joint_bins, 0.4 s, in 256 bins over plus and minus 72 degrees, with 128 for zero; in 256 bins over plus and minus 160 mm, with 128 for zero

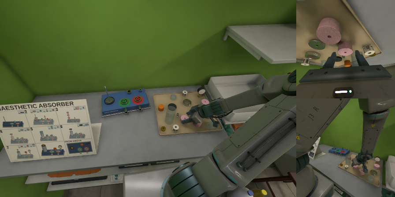R joints 74 41 39 129 31 19 -119, 436 -155 48, 38 41 -83, -73 68 0, 61. Torso joints 592. Base. Camera 2 139 723, 67 -10 -73, -15 -99 0

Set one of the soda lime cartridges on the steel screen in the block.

128 133 127 128 127 124 126 142 128 128 128 128
